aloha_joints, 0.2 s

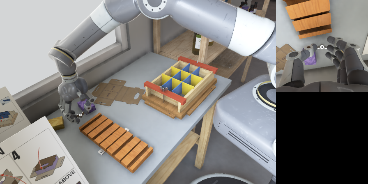R joints -38 60 3 66 -18 62 -67, 592 456 55, -1 4 -100, -2 100 4, 32, tips 0 -28 176, 30 24 178, 0 27 178, -30 25 178. Torso joints 805. Camera -114 569 675, 67 -39 -62, -55 -84 -6
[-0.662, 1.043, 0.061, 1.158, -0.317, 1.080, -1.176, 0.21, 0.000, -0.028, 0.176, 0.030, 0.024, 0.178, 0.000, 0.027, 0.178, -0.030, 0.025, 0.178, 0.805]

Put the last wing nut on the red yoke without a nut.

[-0.662, 1.028, 0.061, 1.160, -0.321, 1.095, -1.180, 0.11, 0.000, -0.025, 0.175, 0.030, 0.025, 0.178, 0.000, 0.021, 0.177, -0.030, 0.025, 0.178, 0.805]
